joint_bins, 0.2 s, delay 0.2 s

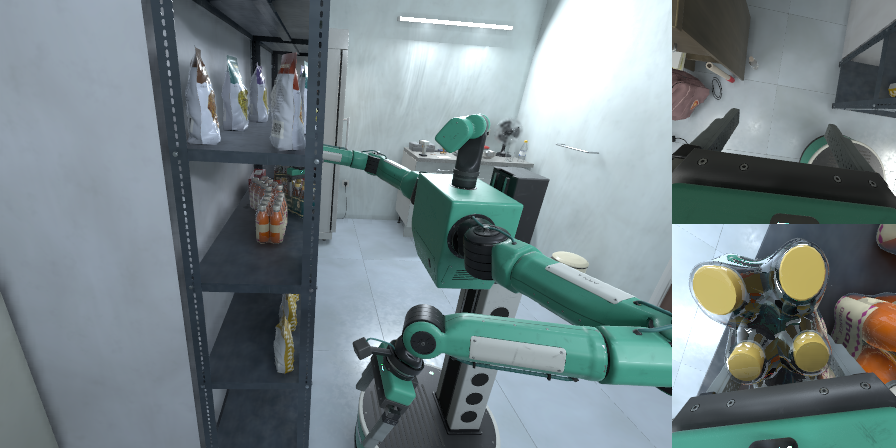R joints 100 71 -92 77 91 -98 -125, 587 -609 1023, 0 -1 -100, 76 65 0, 90. L joints 76 109 -82 129 -98 62 -158, 397 530 950, 39 0 -92, -1 -100 -1, 110. Torso joints 596. Base. Camera 515 981 1518, -7 -92 -38, -100 5 6

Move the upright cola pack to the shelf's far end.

128 128 128 128 128 127 128 186 128 128 128 128 128 128 128 255 128 128 128 128
